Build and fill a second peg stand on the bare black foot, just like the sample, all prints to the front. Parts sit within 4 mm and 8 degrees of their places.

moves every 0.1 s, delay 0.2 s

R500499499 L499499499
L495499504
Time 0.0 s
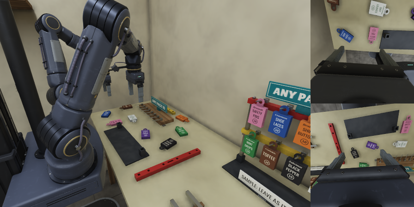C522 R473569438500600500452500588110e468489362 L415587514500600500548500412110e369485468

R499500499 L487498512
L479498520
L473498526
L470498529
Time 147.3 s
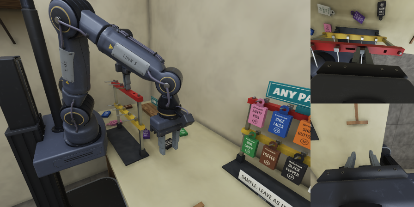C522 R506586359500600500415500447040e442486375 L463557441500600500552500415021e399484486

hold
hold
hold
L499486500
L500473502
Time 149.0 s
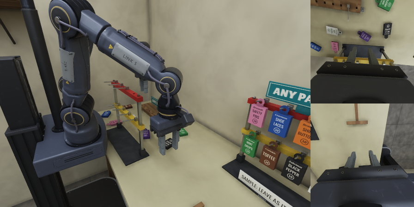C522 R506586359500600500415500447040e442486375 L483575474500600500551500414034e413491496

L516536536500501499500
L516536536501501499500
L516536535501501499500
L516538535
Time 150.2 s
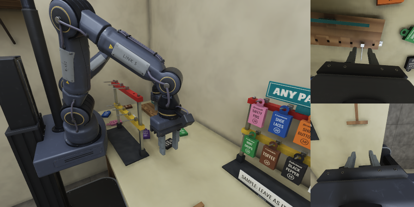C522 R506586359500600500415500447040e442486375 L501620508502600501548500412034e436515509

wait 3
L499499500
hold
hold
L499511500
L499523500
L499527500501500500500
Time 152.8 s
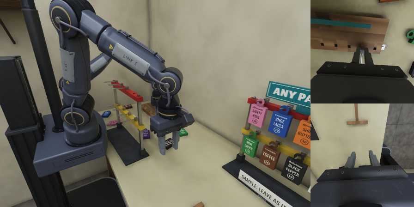C522 R506586359500600500415500447040e442486375 L501625507502600502548501412013e437516508

L499453478501498500500
L498454474500498500500
L497456472500498499500
L496459470500498499500
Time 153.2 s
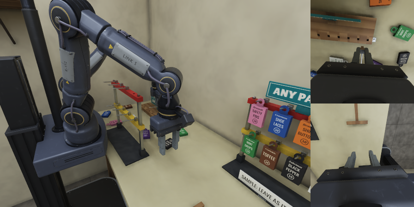C522 R506586359500600500415500447040e442486375 L501604499503600503550501413013e430506502

L496460468500498500500
L495459466
L493462467500499500500
L492462465
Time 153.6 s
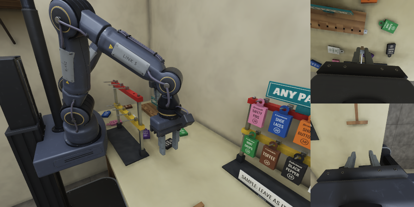C522 R506586359500600500415500447040e442486375 L500586486504600503553500415013e424499495

L490463463500499500500
L488464463
L487466463
L486467462499499501500
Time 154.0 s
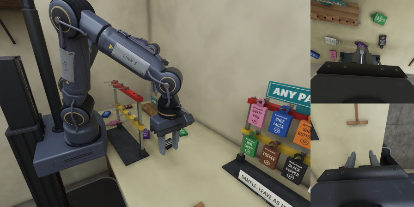C522 R506586359500600500415500447040e442486375 L496570470504600503554501416013e419494488

L484468461
L482470462
L479471460499501501500
L477474459
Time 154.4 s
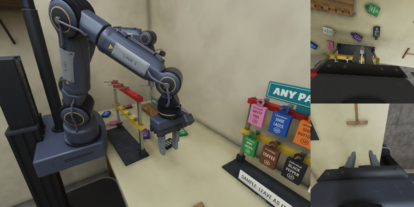C522 R507586359500600500415500447040e442486375 L489554451503600503555501416013e415492481

L476478460499500501500
L474486459499501501500
L473494460498501502500
L479508471
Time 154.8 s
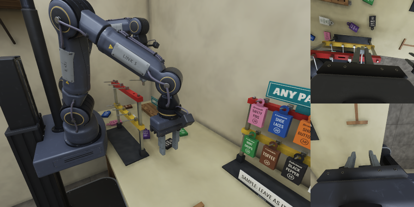C522 R506586359500600500415500447040e442486375 L480545436502600501554500416013e411490474

L487517485499501501500
L494514495
hold
hold
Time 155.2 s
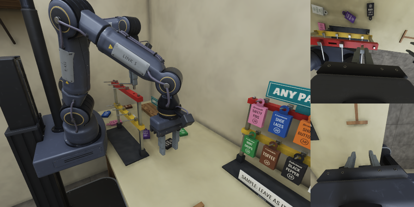C522 R507586359500600500415500447040e442486375 L472550425500600500553500415013e409490472

hold
L498500500
L498503500
L499504501
L499505501
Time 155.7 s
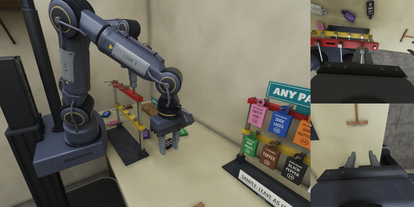C522 R506586359500600500415500447040e442486375 L472551425500600500553500415013e409490472

L498505501
L498505500
L499504500
L499505501
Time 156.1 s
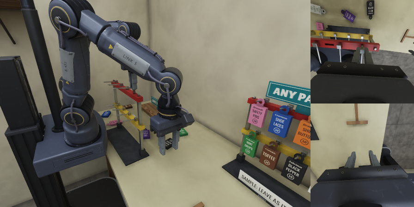C522 R506586359500600500415500447040e442486375 L472553425500600500553500415013e409490472

L498505501
L498504500
L499504500
L499505500
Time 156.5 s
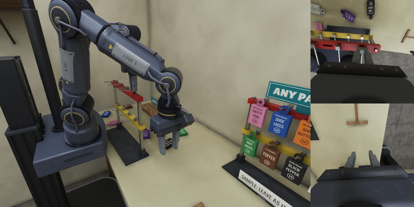C522 R506586359500600500415500447040e442486375 L472556425500600500553500415013e409490472

L499505501
hold
L498499500
L498499500
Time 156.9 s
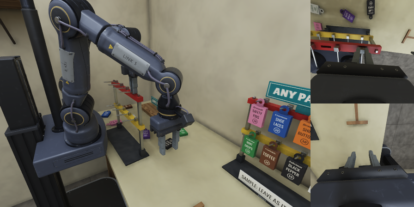C522 R506586359500600500415500447040e442486375 L472557425500600500553500415013e410490472

hold
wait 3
L499499501500500500515
hold
hold
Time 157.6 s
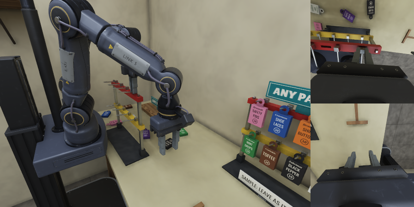C522 R506586359500600500415500447040e442486375 L472557425500600500553500415013e410490472

hold
hold
hold
hold
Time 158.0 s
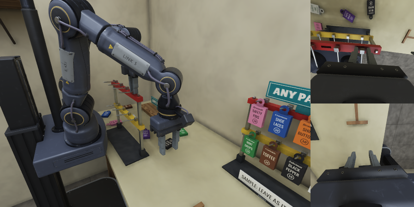C522 R506586359500600500415500447040e442486375 L473557425500600500553500415028e410490472

hold
L498486500
L499473503500499500500
L503471515500494500500
L508481529500488501508
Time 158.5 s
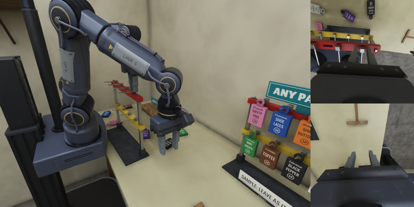C522 R506586359500600500415500447040e442486375 L473550426500600500554500416028e409490472

L512497541500484502500
L515511548500482503500
L514519550501482502500
L513523549501483501500
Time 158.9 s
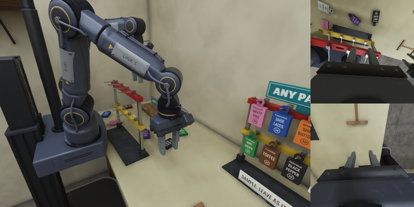C522 R507586359500600500415500447040e442486375 L479550444496600500573503432036e410490478

L511525547501483501500
L511526547501483501500
L511527547501483501500
L511528547501483500500
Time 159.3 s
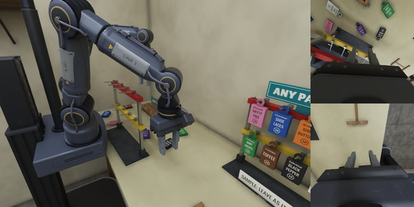C522 R506586359500600500415500447040e442486375 L485560462495600500586505450036e413491485

L510527547502483500500
L509525547502483500500
L508525547501483499500
L508525548501483499500
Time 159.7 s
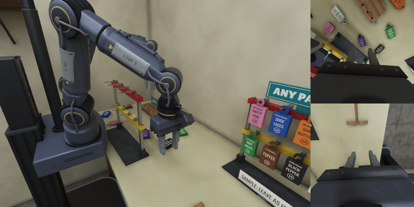C522 R506586359500600500415500447040e442486375 L490572483494600501596506474036e418494491

L508524549501483499500
L509522549501483499500
L509522550501484498500
L508521550501484498500
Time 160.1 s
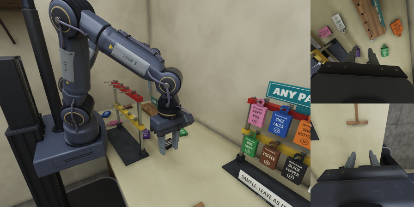C522 R506586359500600500415500447040e442486375 L496585507495600500600505503036e424499497

L508521550501483498500
L508522550501482498500
L508524548501483498500
L508526546500483497500
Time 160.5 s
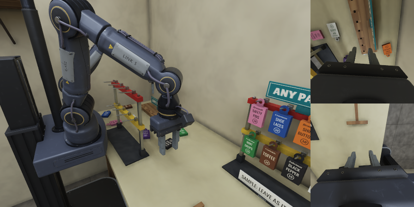C522 R506586359500600500415500447040e442486375 L499593526497600500597503526036e430507505

L505528534500485497500
L502526520500488498500
L501514507501494499500
L499504502
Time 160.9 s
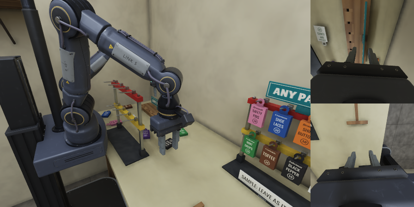C522 R506586359500600500415500447040e442486375 L503605541500600500588500547036e436516512

hold
L499499500
L499501500
L499511500
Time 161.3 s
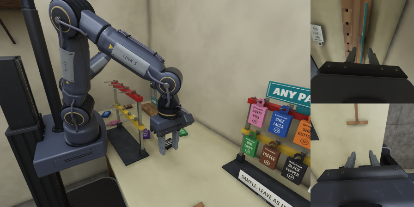C522 R506586359500600500415500447040e442486375 L503607541500600501588500548036e436517512

L499522500
L499526500
L499524500
L499514500
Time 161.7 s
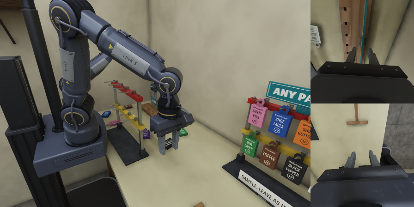C522 R507586359500600500415500447040e442486375 L503615541500600500588500548036e438521513

hold
hold
L498499501499501499464
hold
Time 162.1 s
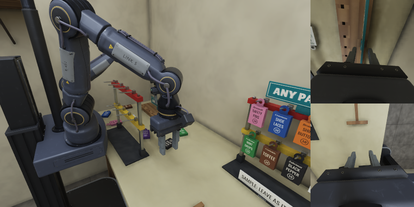C522 R506586359500600500415500447040e442486375 L503618541500600501588500548036e439522513

L499499500500500500500
hold
L499499500
hold
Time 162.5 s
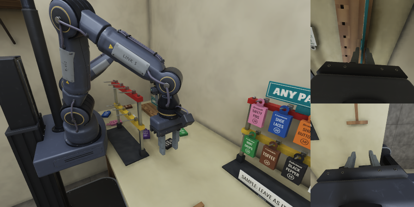C522 R506586359500600500415500447040e442486375 L503618541500600500588500547005e439522514

hold
hold
L499485500
L498471499
L495460491
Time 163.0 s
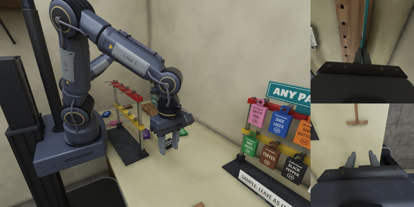C522 R507586359500600500415500447040e442486375 L503614541500600500588500547005e439521513

L491458481500499500500
L487458470
L484464463500499501500
L482466459
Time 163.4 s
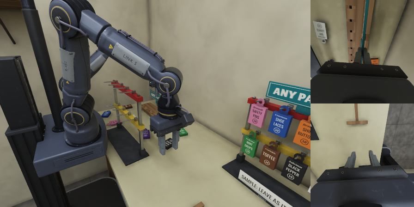C522 R506586359500600500415500447040e442486375 L500599534501600500588499548005e432509508

L481467458
L481467458500499500500
L481467458
L481467459499499501500
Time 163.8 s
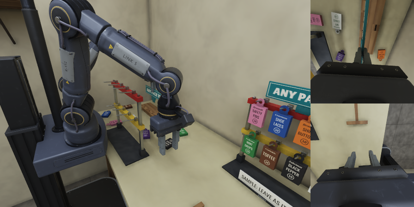C522 R506586359500600500415500447040e442486375 L491583513500600501587499550005e420496498

L481467460499499501500
L481465459
L481464460
L481464461500499500500
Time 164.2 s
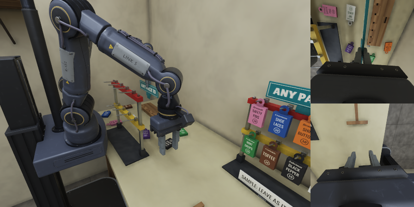C522 R506586359500600500415500447040e442486375 L483568495500600500586500550005e409488492

L482464461
L482464461
L482463462
L481463462500499500500
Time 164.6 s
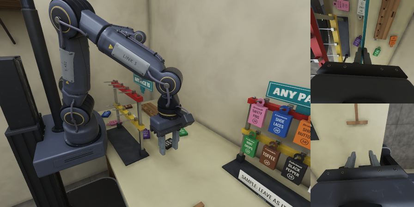C522 R506586359500600500415500447040e442486375 L475552478500600500586500551005e398484487

L481464461
L481467461
L481471461
L484485468499499500500
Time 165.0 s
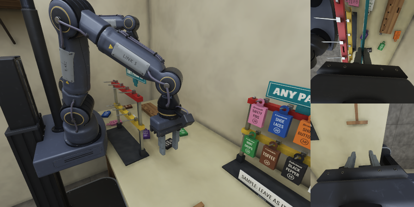C522 R506586359500600500415500447040e442486375 L468539463500600501585499552005e391482483

L488499477
L493504488
L497502496500500500500
hold
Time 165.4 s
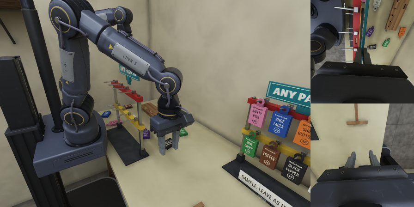C522 R506586359500600500415500447040e442486375 L463536453500600500585500553005e389481480

L499499501
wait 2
L498499500
L496500499
L494501498
